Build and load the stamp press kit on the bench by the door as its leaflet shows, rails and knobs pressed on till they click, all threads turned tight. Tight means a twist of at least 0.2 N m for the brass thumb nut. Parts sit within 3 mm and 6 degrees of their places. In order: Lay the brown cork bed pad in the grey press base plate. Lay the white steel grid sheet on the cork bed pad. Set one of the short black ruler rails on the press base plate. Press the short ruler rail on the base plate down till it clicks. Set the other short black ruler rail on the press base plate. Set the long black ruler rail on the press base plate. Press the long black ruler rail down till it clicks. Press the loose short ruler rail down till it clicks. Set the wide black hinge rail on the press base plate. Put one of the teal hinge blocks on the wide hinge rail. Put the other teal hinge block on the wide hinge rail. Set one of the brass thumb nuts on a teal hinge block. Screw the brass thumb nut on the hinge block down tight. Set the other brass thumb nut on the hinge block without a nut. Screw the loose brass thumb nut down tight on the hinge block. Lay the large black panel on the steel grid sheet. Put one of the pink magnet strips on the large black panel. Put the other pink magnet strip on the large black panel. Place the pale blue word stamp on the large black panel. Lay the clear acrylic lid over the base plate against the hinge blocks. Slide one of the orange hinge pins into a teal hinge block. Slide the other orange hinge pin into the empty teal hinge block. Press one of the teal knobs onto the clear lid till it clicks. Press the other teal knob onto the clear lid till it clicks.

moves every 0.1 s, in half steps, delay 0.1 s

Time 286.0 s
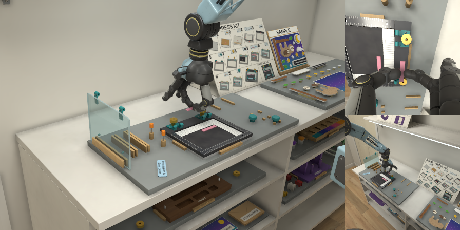C524 R521620533495600506434492575004t500485658i530608670m500512660r470606671e585472467

R498524404504500503500
R497532434
R499536458
R500530482
R501520494
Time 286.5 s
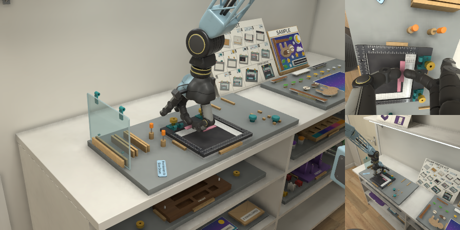C524 R520625509492599510435487575004t500485658i530608670m500512660r470606671e582468455

R500508500500500502500
hold
hold
hold
hold
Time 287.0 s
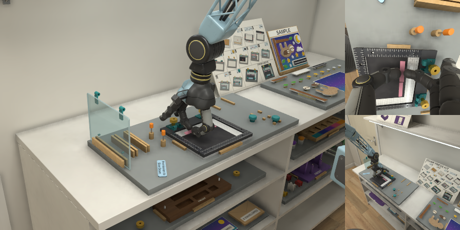C524 R520629508491599510435487575004t500485658i530608670m500512660r470606671e581469456

R500504500
R500508502
R498510502
R498510502
hold
hold
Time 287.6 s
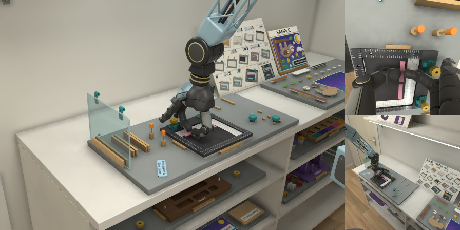C524 R520631508491599510435487575004t500485658i530608670m500512660r470606671e580470457

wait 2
R500502500
hold
R500506500
R500508500
R502510500
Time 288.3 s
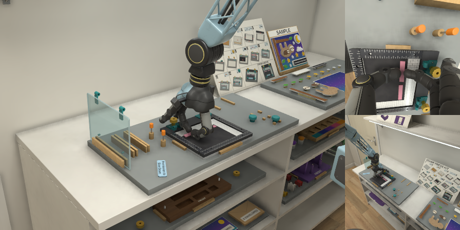C524 R520632508491599510435487575004t500485658i530608670m500512660r470606671e580471457

R500508500
R500498500
R500498500
hold
hold
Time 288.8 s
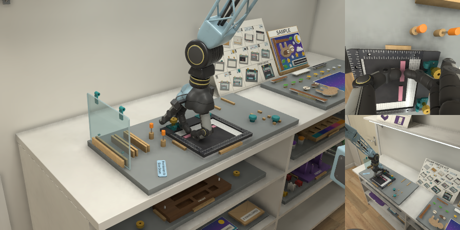C524 R520633508491599510435487575004t500485658i530608670m500513661r470606671e579471457

hold
hold
Rt500502499i500504497m500496498
Rt500501500i500501499m500499500
Rt500499500i500501500m500501500
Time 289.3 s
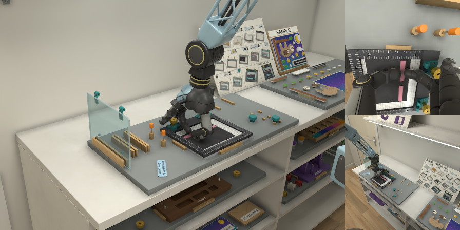C524 R520633508491599510435487575004t500485658i530608670m500513661r470606671e579471457

hold
Rt500498500m500502500
Rt500496500i500508494m500503500r500508495
Rt500497500i500512491m500502499r500513491
hold
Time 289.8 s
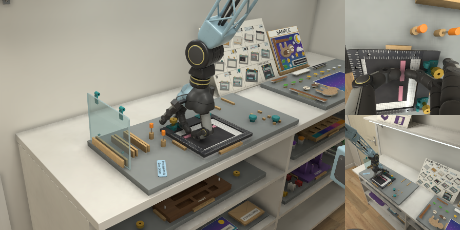C524 R520633508491599510435487575007t500484658i530608670m500514661r470606671e579471457

Rm500501499
Rt500499500
R500498500
R500490500
R500482500i500502499r500502499
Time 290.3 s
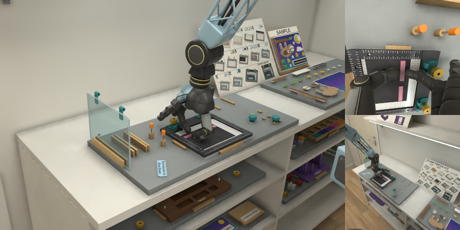C524 R520632508491599510435487575011t500482658i530619662m500517660r470618662e579471457

R502484500i500504497r500504497
Ri500504497r500504496
Ri500503497r500503497
Rr500502498
R500500500i500503497r500505496
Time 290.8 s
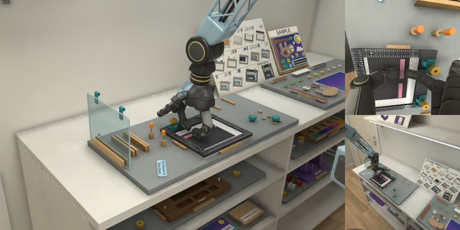C524 R520630508491599510435487575011t500482658i530622659m500517660r470620661e581470456

R500496500t500496500i500504496m500504500
R502488500t500492500m500507500
R508476501498502496500t500489500m500510500
R519468504493506493500t500488500i500503497m500511500
R529466508487510490500t500487502m500512500
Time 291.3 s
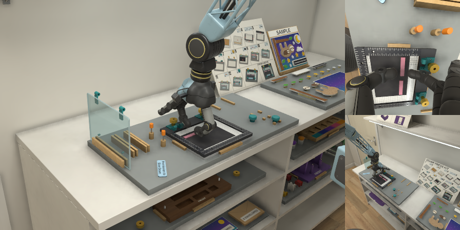C524 R521627508493599509435488575026t500474658i530621660m500524660r470625657e581469456

R539470509482512488500t500488505m500512505
R539482509482512488500t500488510m500512510
R531494506485510490500t500488514i500503497m500511514
R519502504491506491500t500489514m500509513
R510504503m500506508
